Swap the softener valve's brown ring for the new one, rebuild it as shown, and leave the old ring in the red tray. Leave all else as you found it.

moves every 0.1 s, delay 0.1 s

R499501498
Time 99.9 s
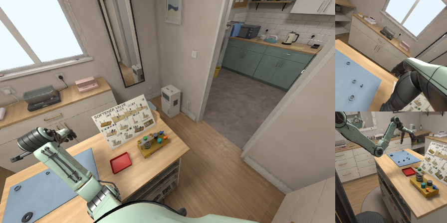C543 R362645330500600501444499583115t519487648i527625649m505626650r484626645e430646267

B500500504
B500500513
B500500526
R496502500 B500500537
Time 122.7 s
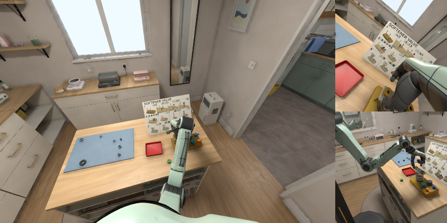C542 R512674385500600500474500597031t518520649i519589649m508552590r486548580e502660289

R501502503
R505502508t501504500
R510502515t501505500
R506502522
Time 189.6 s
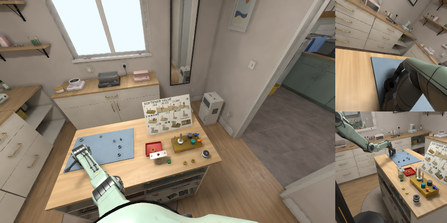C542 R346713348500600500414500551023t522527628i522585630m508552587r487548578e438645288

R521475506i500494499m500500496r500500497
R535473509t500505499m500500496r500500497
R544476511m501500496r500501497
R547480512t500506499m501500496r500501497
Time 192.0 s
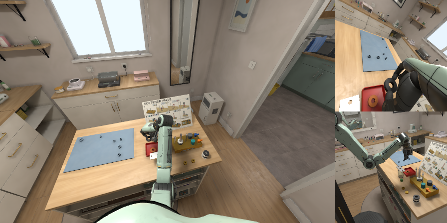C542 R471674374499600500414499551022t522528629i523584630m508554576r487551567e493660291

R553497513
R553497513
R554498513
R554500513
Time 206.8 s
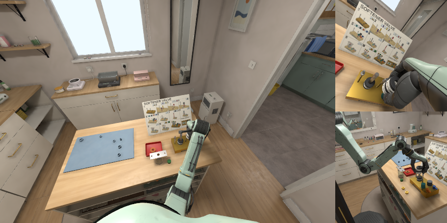C542 R536669378501600500500500600036t520528649i527584650m505583650r484578645e509660287

R471499516500485501500
R481508511500489501500
R491513506500492501500
R497510502t501511498i500491498
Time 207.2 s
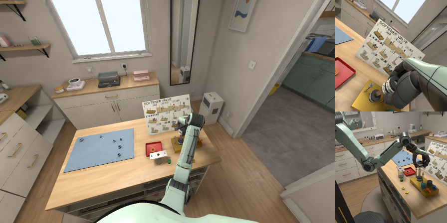C542 R524667384501600500478500597036t520528649i527584650m505583650r484578645e508658292

Rt501510498i500492498m500497499
R500502502t500509498i500493498
hold
hold
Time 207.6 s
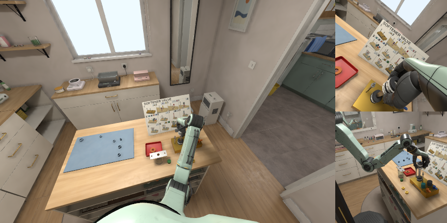C542 R523669384500600500474500597036t520528649i528584650m505583650r484578645e508658292

hold
hold
R500507501
R500513501
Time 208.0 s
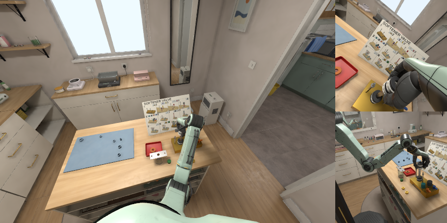C542 R523670385500600500474500597036t519528649i528583650m505583650r484578645e508658292

R500517501
R501519502
R500522502
R500524501
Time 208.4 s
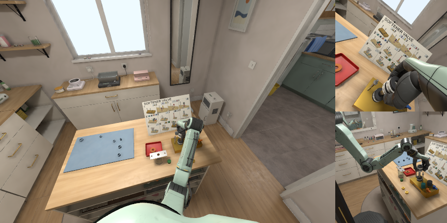C542 R524677384500600500474500597036t519528649i528583650m505583650r484578645e507659289

R500524501
R500524502
R500522502
R500519501t502510499
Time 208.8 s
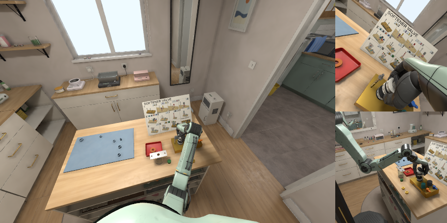C542 R524687384499600500474500597036t519528649i528583650m505583650r484578645e506661286

R500511501
hold
hold
R499503502
hold
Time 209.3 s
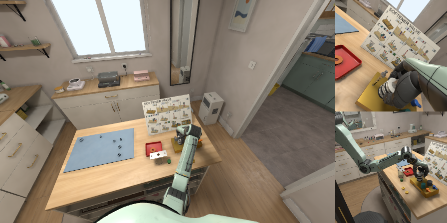C542 R524690384500600500474500597036t520528649i528584650m505582650r484578645e505662284

R500498502
R500490502t502512498i499493499m501497499
R500486502t501510498
R500488502
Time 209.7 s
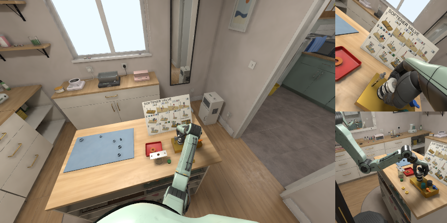C542 R524687384500600500474500597036t520528649i527584650m505583650r484578645e506662285

R499492501
R499494501
R499497501
R500499501
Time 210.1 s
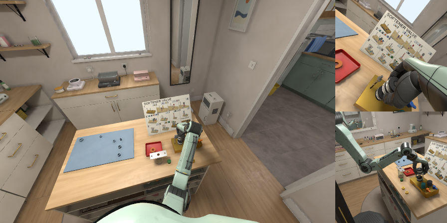C542 R524683384500600500474500597036t520528649i527584650m505583650r484578645e506661286

hold
hold
hold
R500511502
R500520503
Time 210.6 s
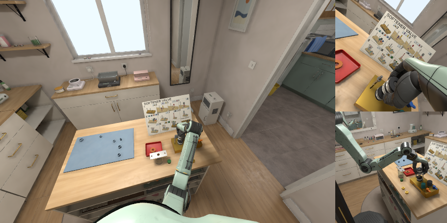C542 R524682384500600500474500597036t520528649i527584650m505583650r484578645e506661286

R500521502
R500516502t501511498
R500510501
hold
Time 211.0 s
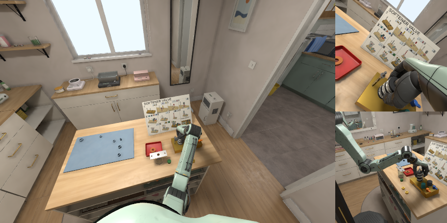C542 R524690384500600500474500597036t520528649i527584650m505583650r484578645e505662284

Rt501512497i500492498
Rt501513497m500496498
Rt500509498i500494499m500497499
R499503502t500503500i500498500m500499500
Rt500499500i499500500m500501500
Ri500501500m500501500r500501500
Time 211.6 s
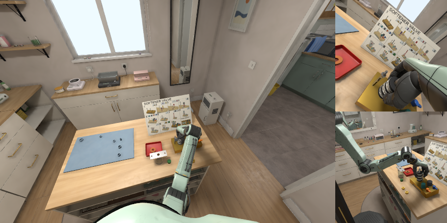C542 R524690384500600500474500597037t520527649i528584650m505583649r484578645e505662284

R500501502t500499500i500501500m500501500r500502500
R499493502i500501500m500501500r500502500
R495484502t500497500i500503500m500503500r500504500
R481479501t500494500i500506500m500507500r500509500
R466479499t500492500i500509500m500509501r500514500
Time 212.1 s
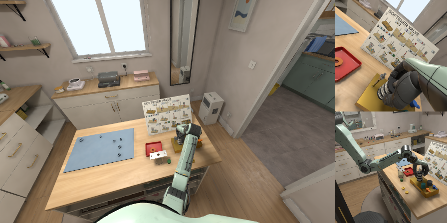C542 R523687384500600500474500597042t519525649i527586650m505585649r484581645e505662285

R456484494t500491500i500510500m500511501r500514500
R453488489t500492500i500508500m500509500r500511500
R454493481
R458496475
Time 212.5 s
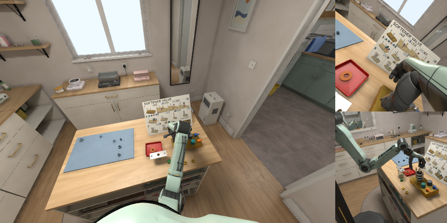C542 R505678381500600500474500597064t519515649i527598650m505598650r484598645e499663283

R462500468499499500500
R466502464
R473508461
R480513461
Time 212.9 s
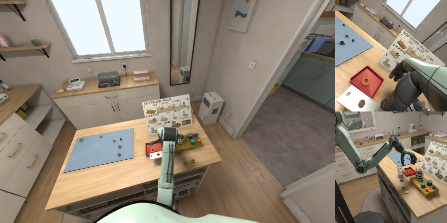C542 R488677366501600500474500597068t519512649i528599650m505600650r484600645e493667270

R488516471
R494516484
R497511494
R499505500
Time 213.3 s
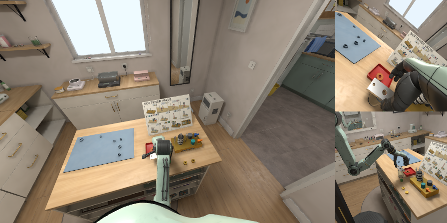C541 R483682353501600500474500596068t519512649i528599650m505600650r484600645e491670256

hold
hold
hold
hold
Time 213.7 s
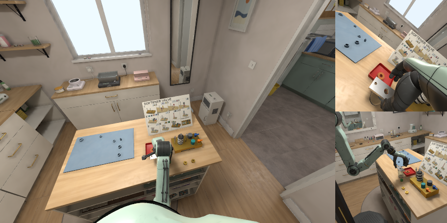C542 R482683352500600500474500596068t519512649i528599650m505600650r484600645e491670255

R500517502
R501531502500501500500
R501533501
R500528501500501500500
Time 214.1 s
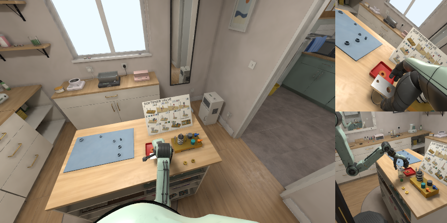C542 R483689353500600500474501597068t519512649i528599650m505600650r484600645e491670252

R500517501
R500507501
hold
hold
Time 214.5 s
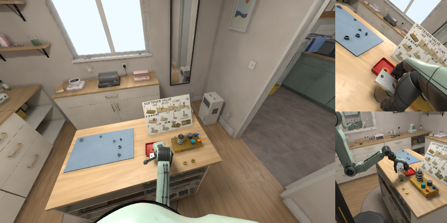C542 R483696353500600500475500597068t519512649i527599650m505600650r484600645e491671248

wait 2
Rt500506500i500497500m500497500r500496500
Rt500510500i500494500m500493500r500493500
Rt500512500i500491500m500490500r500490500
Rt500511500i500490500m500489500r500490500
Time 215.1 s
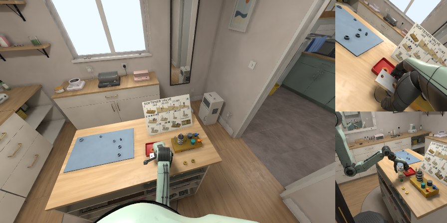C542 R483696352500600500475500597060t519518649i527596650m505597650r484596645e491671248

Rt500499500i500499500m500501500r500495500
Rt500502499i500499499m500502499
Rt501508498i500497499m500500499
Rt501512498i499494499m500497500
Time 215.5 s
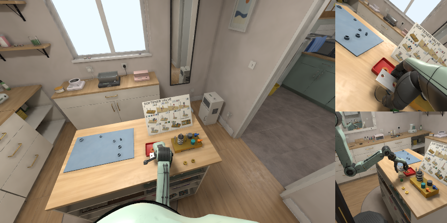C542 R483696352500600500475500597051t519522649i528591650m505592650r484588646e491671248

Rm500497500
Rt501512498i500490499m500494499r500497500
R500497502
R500487503t501512498
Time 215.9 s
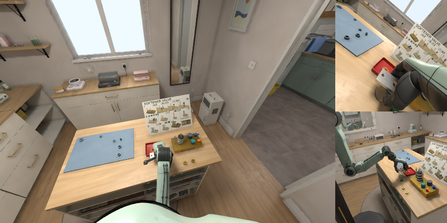C542 R483696352500600500475500597047t520525648i527591650m505591650r484587646e491671248

R504474505
R510462510
R516457515
R521458519
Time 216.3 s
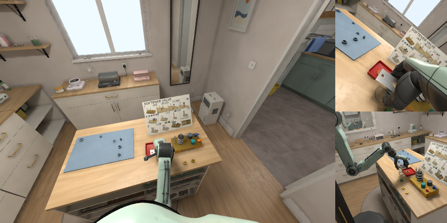C542 R485685354500600500475500597047t520524649i528590650m505590650r484585645e492670255

R525462521
R528464523
R530466525
R531469527
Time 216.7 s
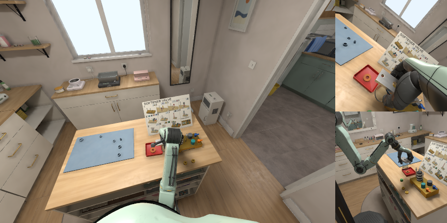C542 R496667363500600500475500597047t520524649i528590650m505590650r484585645e495667274

R533473528
R535476529
R536482530
R536491529
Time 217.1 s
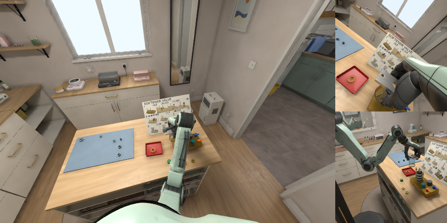C542 R510655374500600499475501597047t520524649i528590650m505590650r484585645e504659292

R529502524
R517512515
R506514507
hold
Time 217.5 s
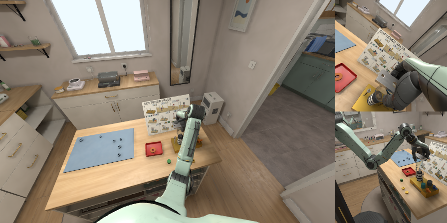C542 R523654384500600499475501597047t520524649i528590650m505590650r484585645e510653299

R499502501
hold
R500502502501500500500
hold
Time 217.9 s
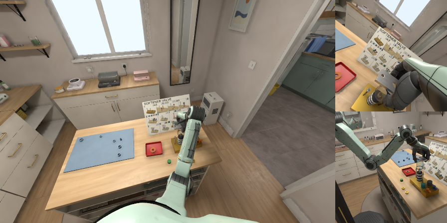C542 R523656384500600499475501597047t520524649i528590650m505590650r484585645e510654298

hold
hold
hold
R501510501
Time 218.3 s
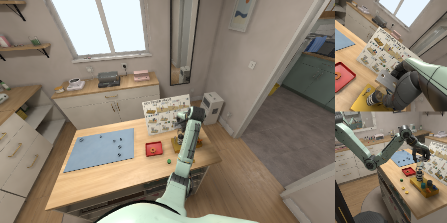C542 R523656384500600500475500597047t520524649i528590650m505590650r484585645e510654297

R502519500
R501521500
R500518501
R500516501
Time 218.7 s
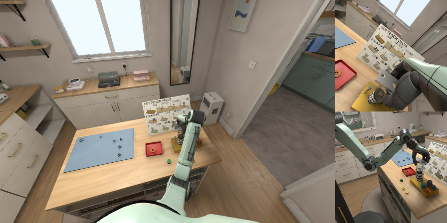C542 R523662384500600500474500597047t520524649i528590650m505590650r484585645e509656294

R500515501
R500519502
R501525502
R501525502
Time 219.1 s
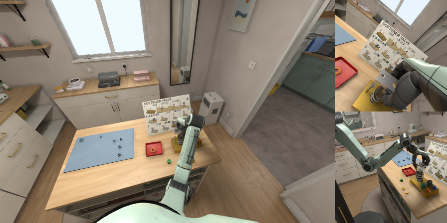C542 R524669384500600500475500597047t520524649i528590650m505590650r484585645e508658291

R500520502
R500512501
Rt500513498m501495499
hold
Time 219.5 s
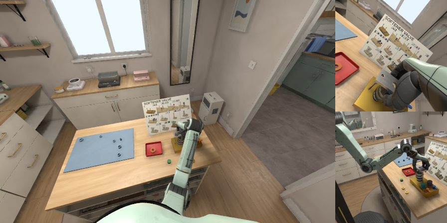C542 R524678384500600500475500597047t520524649i528590650m505590650r484585645e507660288

hold
R500501502
hold
hold
R499505501
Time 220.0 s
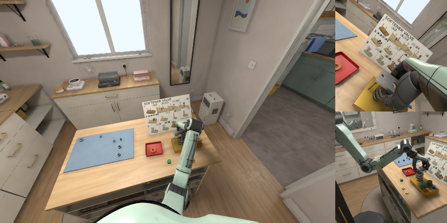C542 R524678384500600500475500597047t519524649i528590650m505590650r484585645e507660288

R498509501500501500500
R499512501
R500512501
R500513501
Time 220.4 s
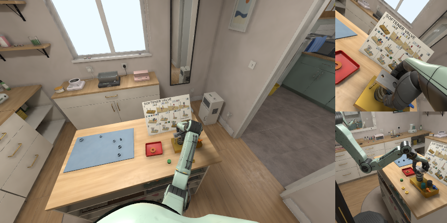C542 R524681384500600500475500597047t519524649i528590650m505590650r484585645e506661286

R500513502
R500509502
hold
hold
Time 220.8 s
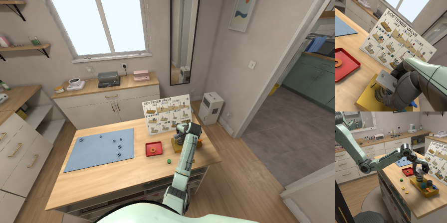C542 R524685384500600500475500597047t519524649i528590650m505590650r484585645e506661285

R499503501t501510499i499494499m500496499
Rt500503500i500498500m500499500
R500502501t500499500i500501500m500501500
R500499502r500501500
R500488502i500501500m500501500r500502500
